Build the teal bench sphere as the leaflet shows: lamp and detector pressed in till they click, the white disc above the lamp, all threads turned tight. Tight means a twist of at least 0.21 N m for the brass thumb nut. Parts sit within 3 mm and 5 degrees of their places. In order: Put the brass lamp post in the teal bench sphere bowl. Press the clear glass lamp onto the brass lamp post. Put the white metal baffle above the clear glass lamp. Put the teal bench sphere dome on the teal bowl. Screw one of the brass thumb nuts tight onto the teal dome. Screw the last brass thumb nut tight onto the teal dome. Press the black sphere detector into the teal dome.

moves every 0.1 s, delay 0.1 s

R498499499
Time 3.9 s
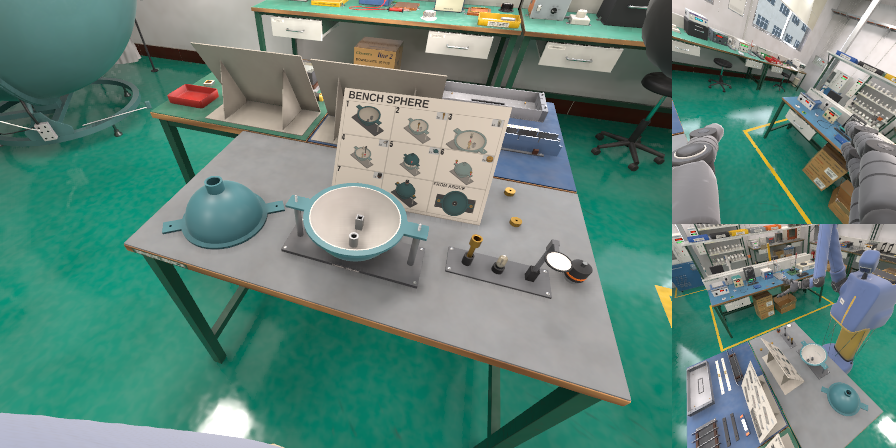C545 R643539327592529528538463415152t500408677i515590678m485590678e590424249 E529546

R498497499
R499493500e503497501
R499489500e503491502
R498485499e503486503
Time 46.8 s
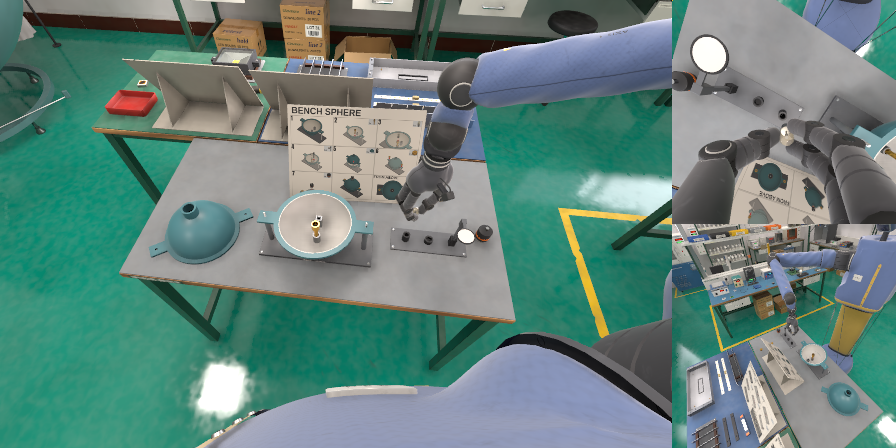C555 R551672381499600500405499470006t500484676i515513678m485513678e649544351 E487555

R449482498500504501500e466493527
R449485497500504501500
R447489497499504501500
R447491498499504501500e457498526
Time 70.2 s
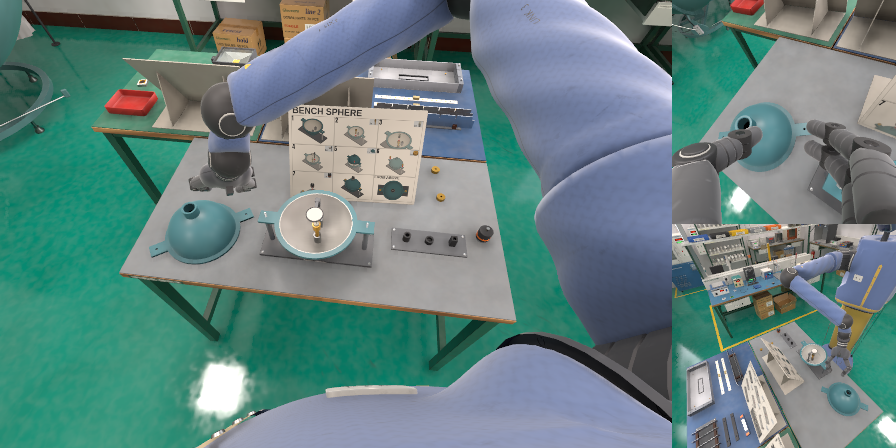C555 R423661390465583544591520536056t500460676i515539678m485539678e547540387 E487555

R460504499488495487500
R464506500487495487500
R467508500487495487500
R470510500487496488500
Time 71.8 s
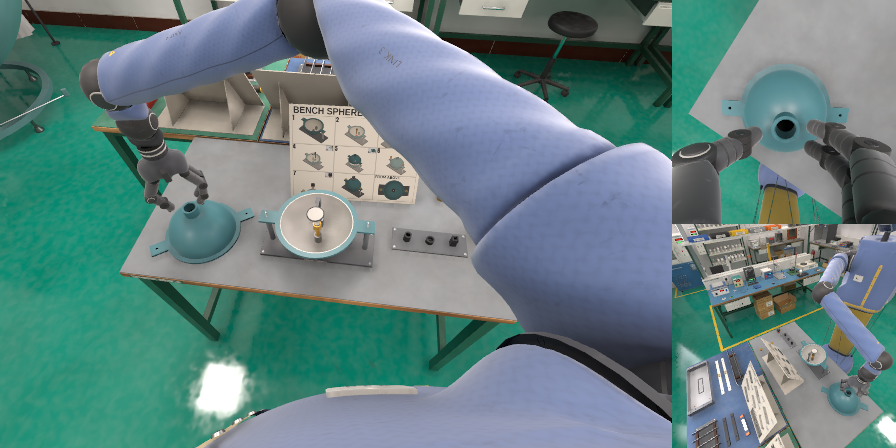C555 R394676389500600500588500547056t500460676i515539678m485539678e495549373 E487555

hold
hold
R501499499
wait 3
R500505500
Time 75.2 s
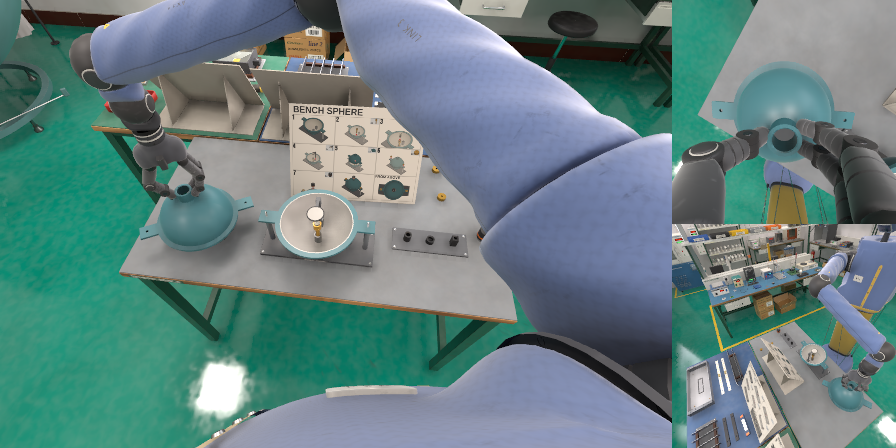C555 R398662389500600501592500539033t500470676i515525678m485527678e500540375 E487555

R528458495499507500500e529471508
R533463494499507500500e529464505
R536466494499507499500e532465504
R539470493499507499500e537476506
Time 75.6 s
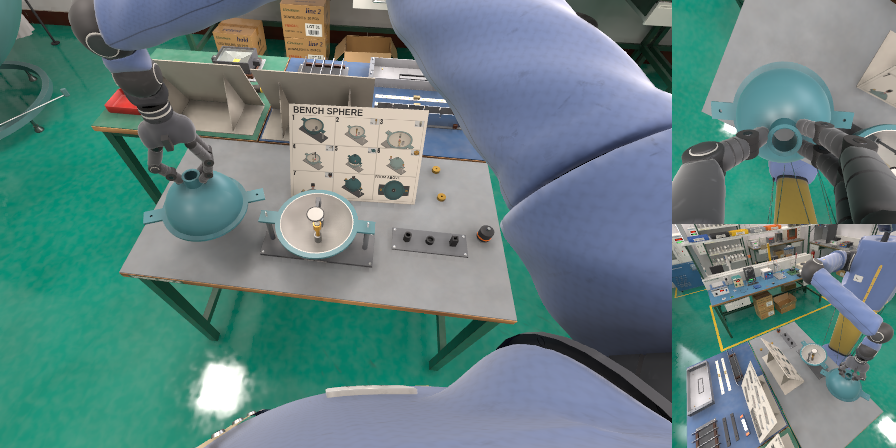C555 R411647387500600501596500529033t500470676i515524678m485527678e512524378 E487555

R541474493499507500500e540484507
R543477493499507500500
R544479493499507499500e541486504
R545483492499507499500e538476499
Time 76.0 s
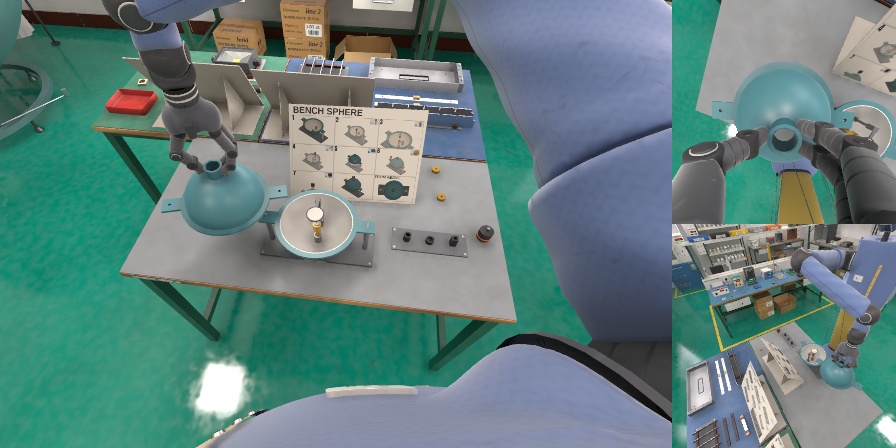C555 R429637385499600501598501519033t500470676i515524678m485527678e531515381 E487555

R545485492499507499500e539476498
R547488492499507499500e542485499
R547491492499507499500
R547494493499507499500
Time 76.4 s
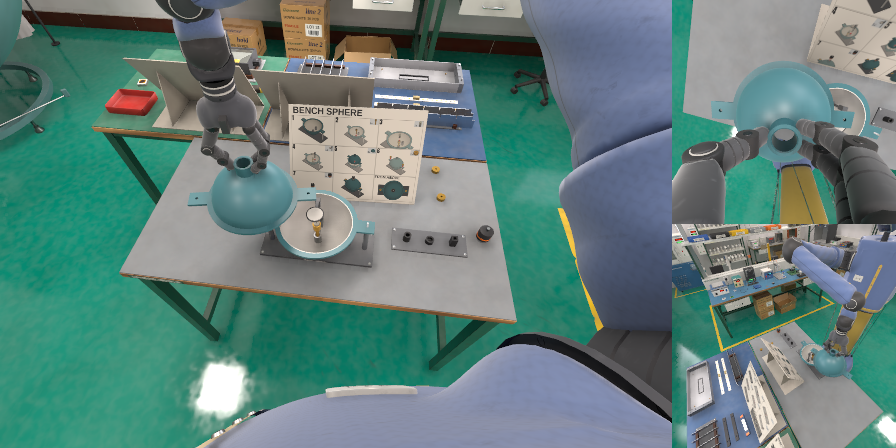C555 R449632382500600501600500508033t500470676i515524678m485527678e549506381 E487555

R547495493499507500500
R547498493500507500500
R546501492500507499500e542503496
R542506492499506499500e538505496
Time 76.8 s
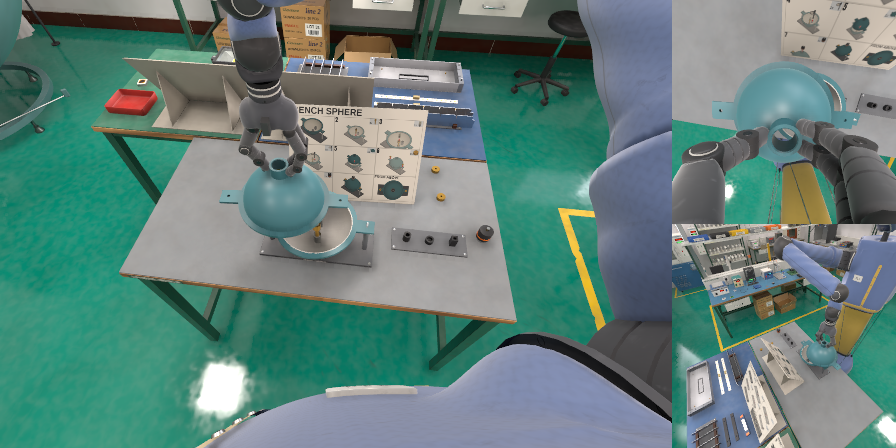C555 R469631380499600501600501498033t500470676i515524677m485527678e569506380 E487555

R537510493499506499500e535507496
R527513495500505499500
R517515497500504499500
R506515498
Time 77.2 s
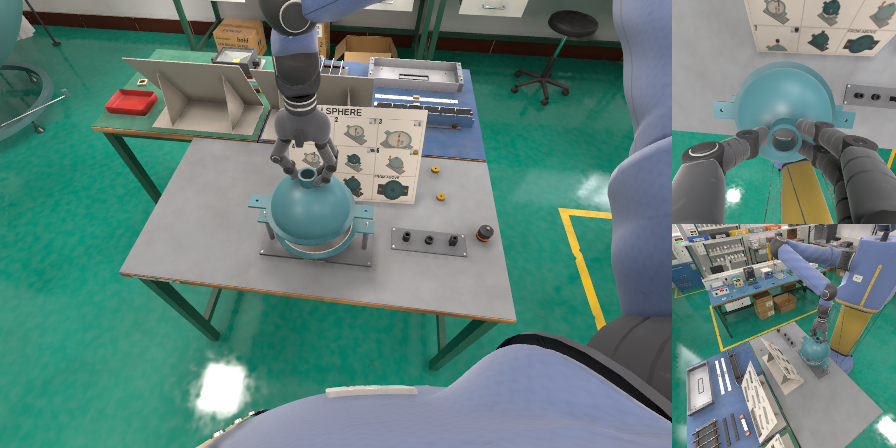C555 R484637378500600501599500490033t500470676i515524677m485527678e583508379 E487555

R500514498
R498511498
R499508498
R500504499
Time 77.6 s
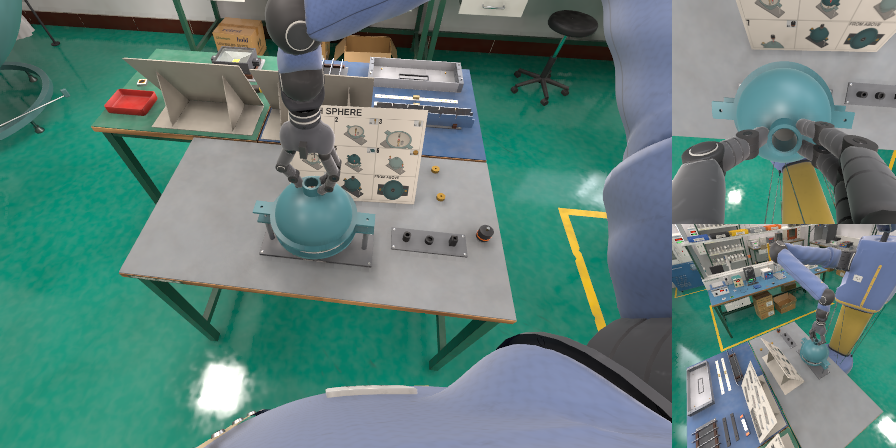C555 R485644378501600500599500488033t500470676i515524677m485527678e584513380 E487555

R500500499
R500498499
R499498499
hold
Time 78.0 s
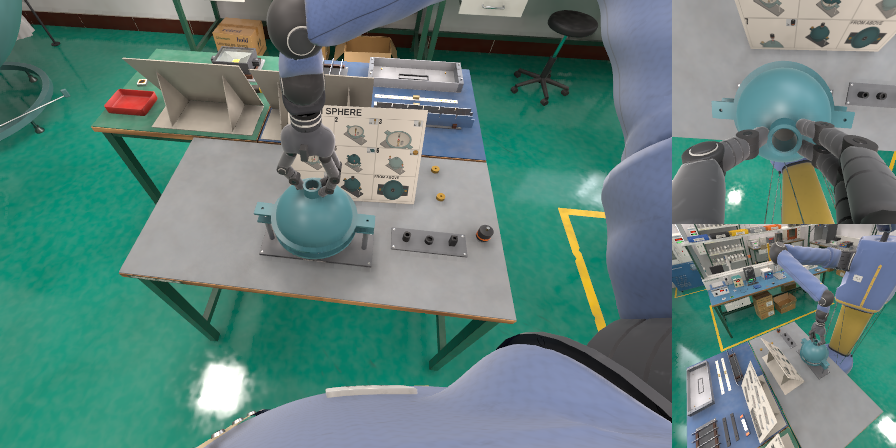C555 R485645378500600500599500488033t500470676i515524677m485527678e584515380 E487555

hold
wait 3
R499497498
hold
hold
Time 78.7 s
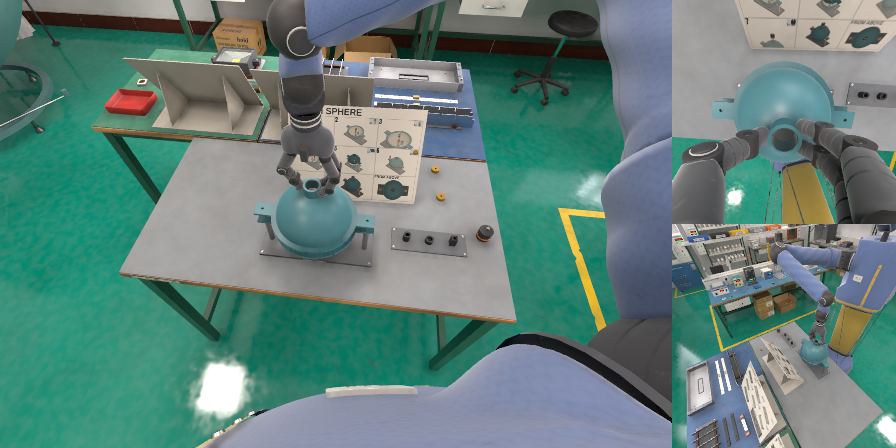C555 R485645378500600500599500488033t500470676i515524677m485527678e584515380 E487555

R499497498
hold
hold
R499499500
R499502502500499499500
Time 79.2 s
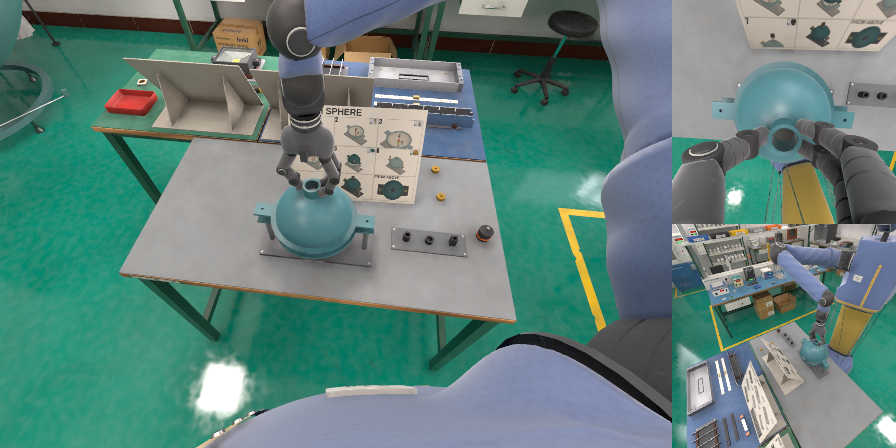C555 R485646378500600500599500488033t500470676i515524677m485527678e584515380 E487555

R500502502
R499500501
hold
hold
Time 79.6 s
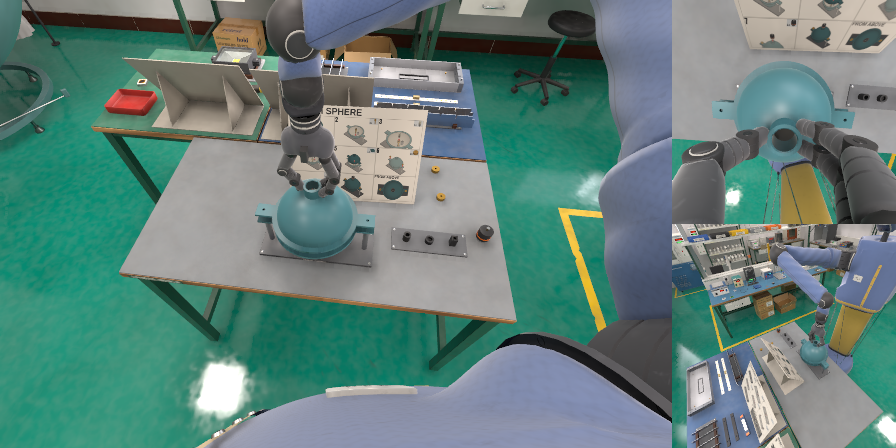C555 R485647379501600500599499489033t500470676i515524677m485527678e583516381 E487555

hold
R500498499500499500500
R500500500499499500500
R500503500
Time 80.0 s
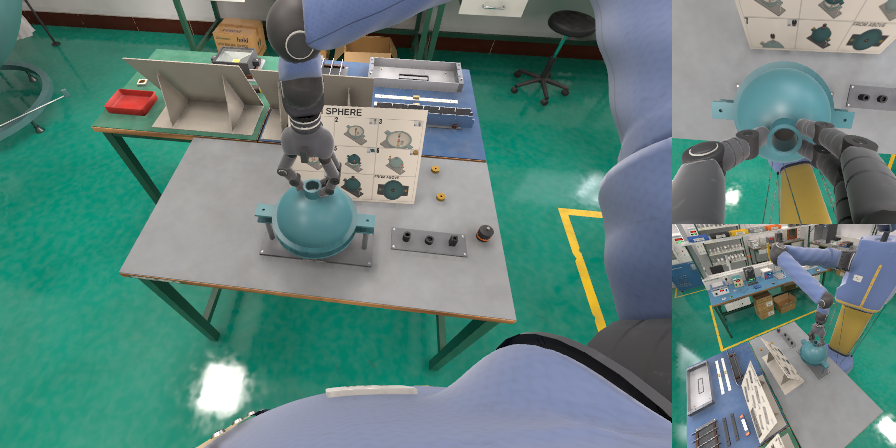C555 R485648379501600500600499490033t500470676i515524677m485527678e583516381 E487555

R499505499
R499505499
R499504499
R499504499
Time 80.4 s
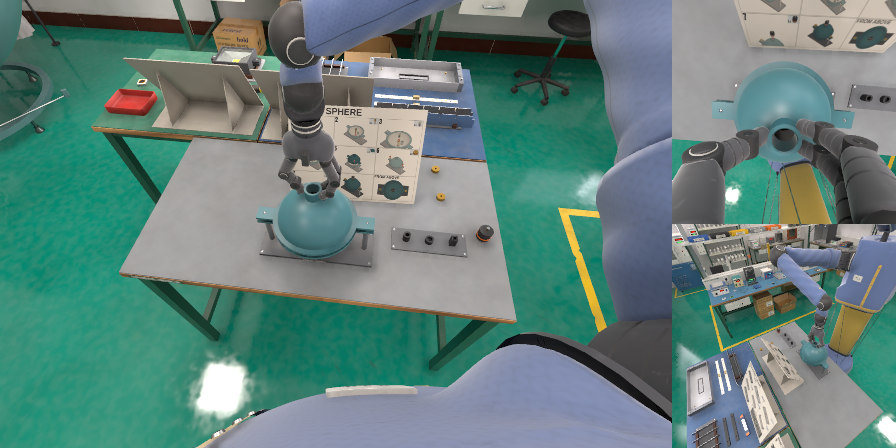C555 R485651379501600499600499490033t500470676i515524677m485527678e583518381 E487555

R499503498
R499501498
R500500498
Ri500484495m500479492
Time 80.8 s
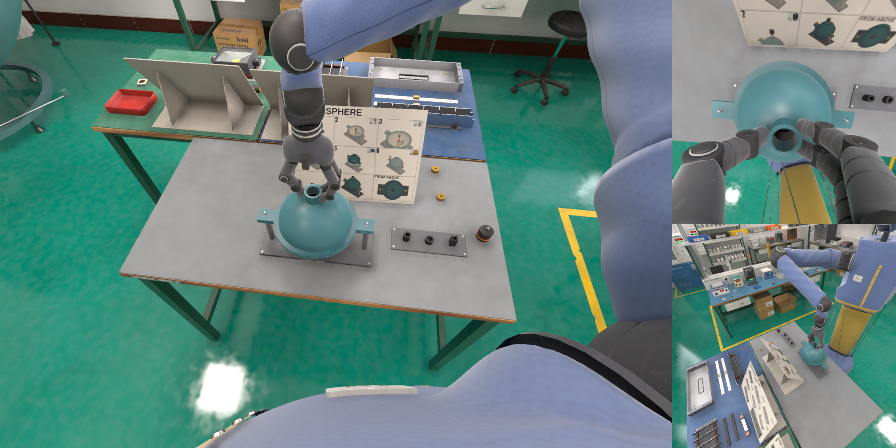C555 R485653379501600499600499490033t500470676i515524677m485527678e582520382 E487555

hold
R499498499
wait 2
R499500499t500512497i500492498m500489497
Rt500499500i500499500m500499500
Rt500498500i500501500m500501500
Rt500497500i500503500m500502500
Rt500497500i500504500m500503500
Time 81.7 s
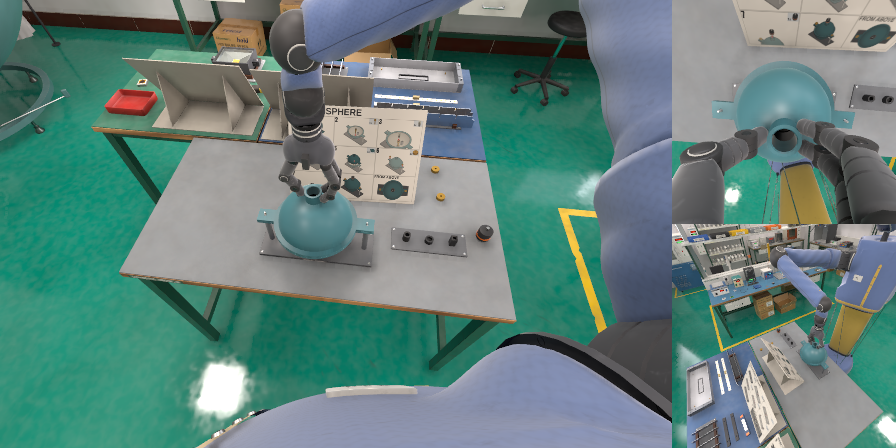C555 R485653380501600499600499490037t500468676i515526678m485529679e582520382 E487555

Rt500494500i500509500m500507500
Rt500496500
Rt500498500
Rm500501499
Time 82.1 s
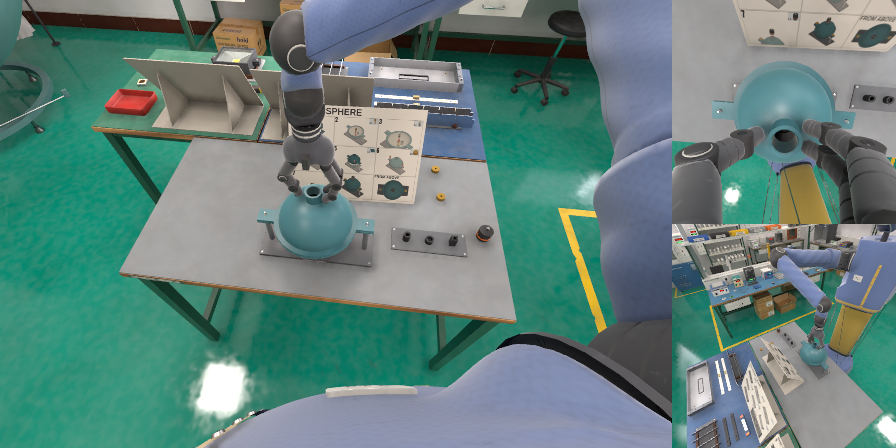C555 R485654380501600499600499490049t500463676i515534678m485535679e582520382 E487555

hold
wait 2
R499488499e502492498
R499478502e504485496
R498472511500502500500e505483495
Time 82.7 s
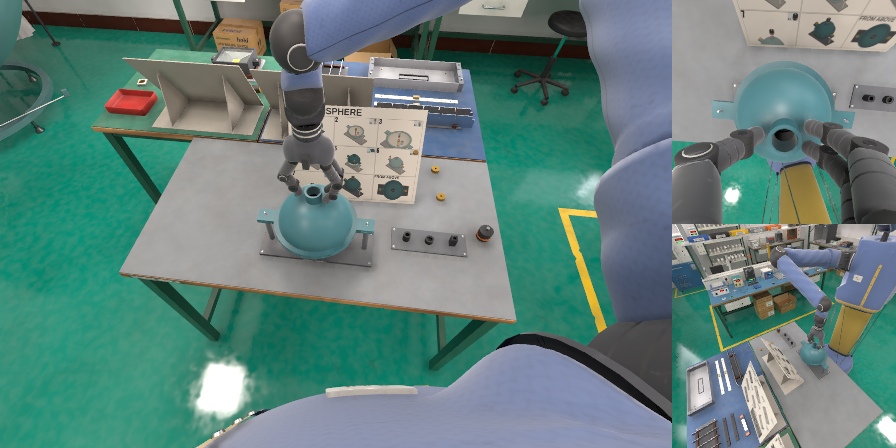C555 R485652380501600499600499490050t500463676i515535678m485535678e582519381 E487555

R499471522500504500500t500504500i500496500m500497500
R500468531500505500500t500505500m500496500
R502465537500505500500i500495500m500496500
R505465539500505500500t500504500i500496500m500496500
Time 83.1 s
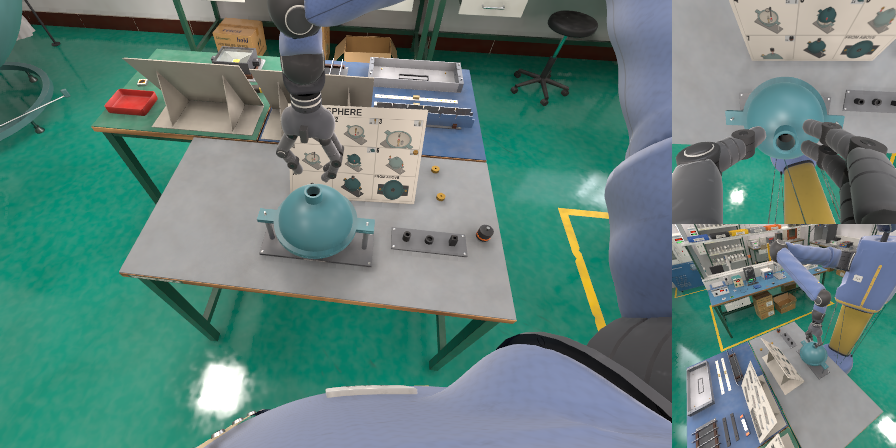C555 R485639389501600499599499485044t500466676i515533678m485533678e585511379 E487555

R509466540501505499500i500498500m500499500
R511467540501505499500t500510497i500493498m500493498
R514468541501505500500t500503500i500498500m500498500e505485494
R517472541500506500500t500508498i500493499m500493499e502478492
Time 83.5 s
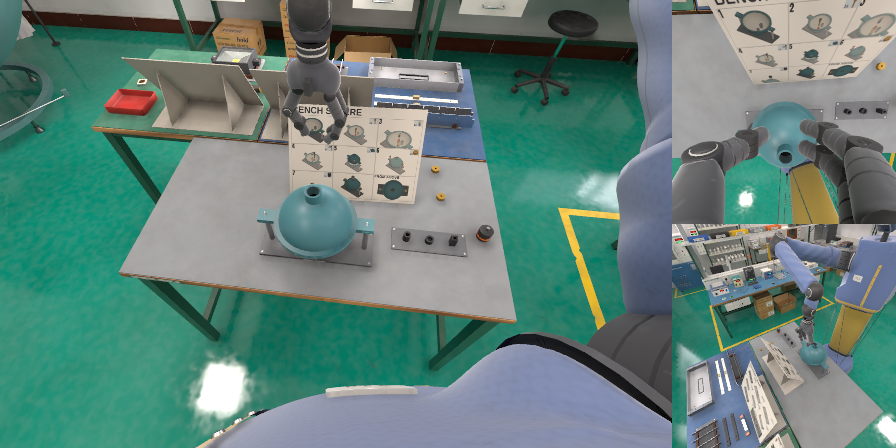C555 R488625407501600499598499478035t500471676i515528677m485529677e587505376 E487555

R520475541500506500500t500496501i500502501m500502501e500475491
R522476541501505500500t500496501m500502501e500484494
R526478540501505499500i500504501e503493496
R529482541501506499500e503498498
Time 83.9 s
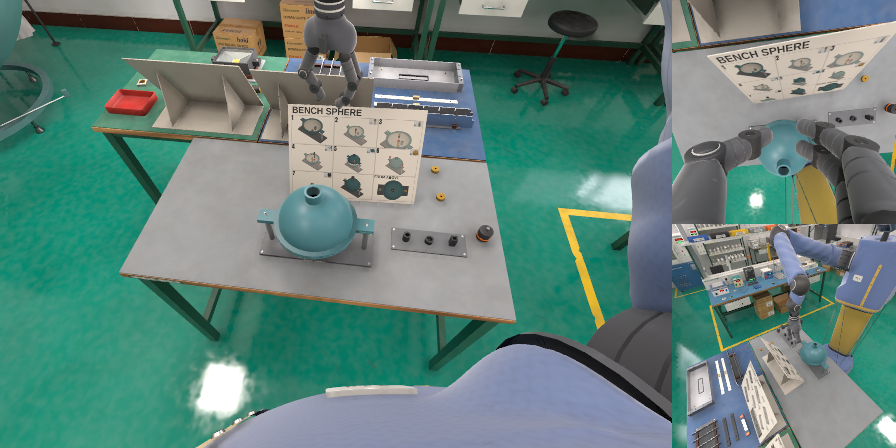C555 R497615425500600499595499470032t500473676i515526677m485527677e588496373 E487555

R531485540501506500500e503500499
R532488539501505500500
R535491538501505499500
R536494536501505499500
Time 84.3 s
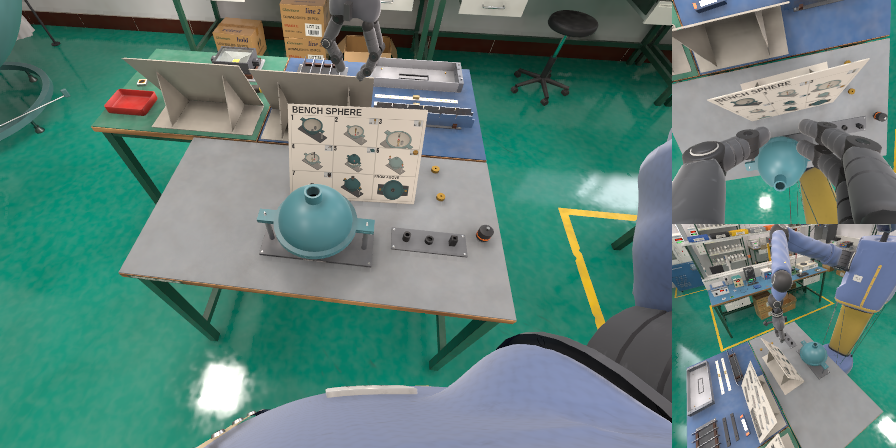C555 R511608443500600499593500462035t500471676i515528678m485528678e591494372 E487555

R538497535501505499500
R539502533501505500500
R541506532501506500500
R543511529501506499500
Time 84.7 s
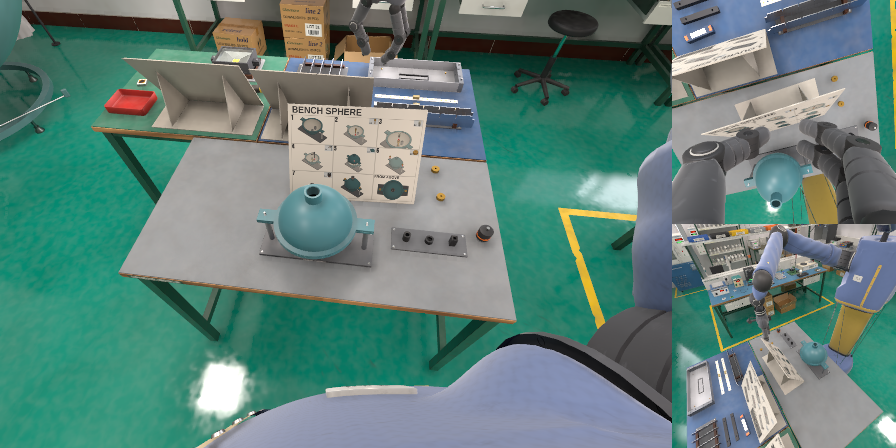C555 R527607459500600499589500455035t500471676i515528678m485528678e592497372 E487555

R542514526501505499500e500516506
R541519522501505499500
R539520518501505499500
R524513509e505520504
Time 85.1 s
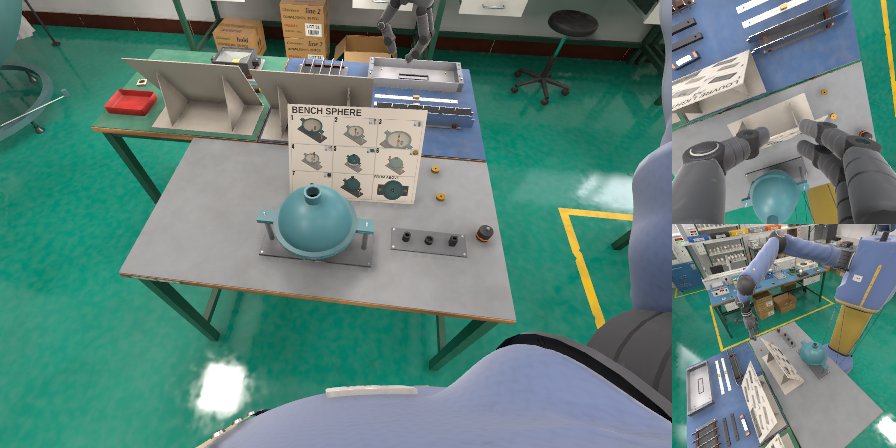C555 R546614472500600499585499448035t500471676i515528678m485528678e593503374 E487555

R507504501502501500500
R499498498
hold
hold
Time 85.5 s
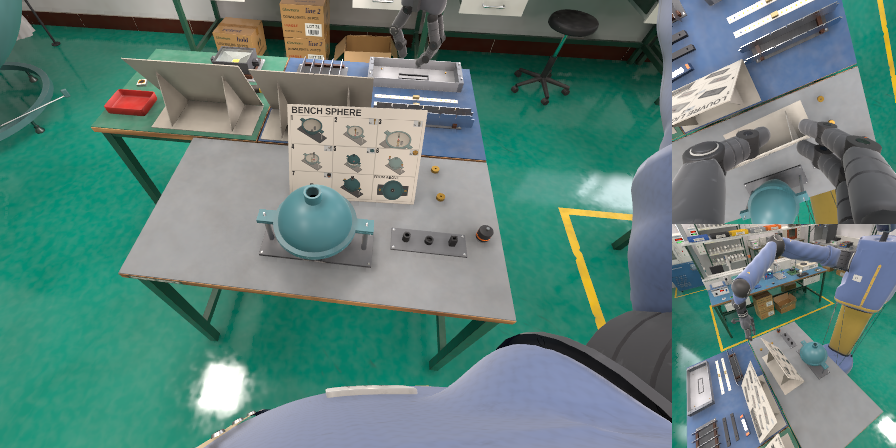C555 R552618474500600500584500446035t500471676i515528678m485528678e596507374 E487555

hold
R516514504500503500500
R532528508500505500500
R539537507500505500500
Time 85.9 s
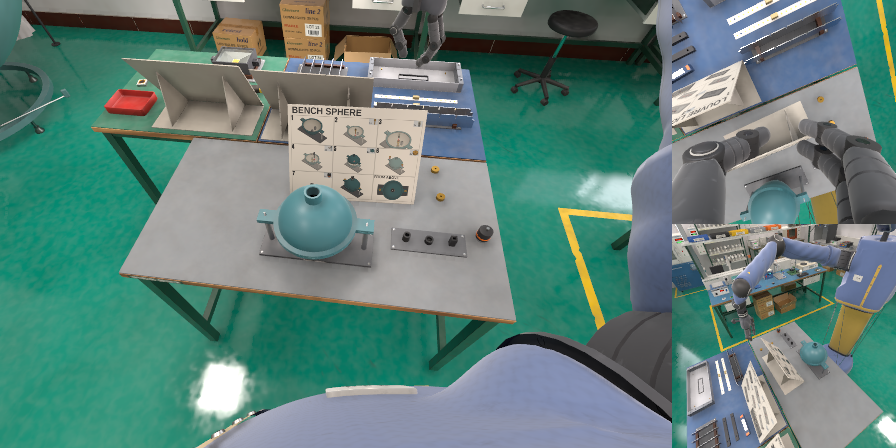C555 R554620476500600500583500444035t500471676i515528678m485528678e597509375 E487555

R535539503500505500500
R531541498500506500500
R527542494501506500500
R524544491501505500500e517537500
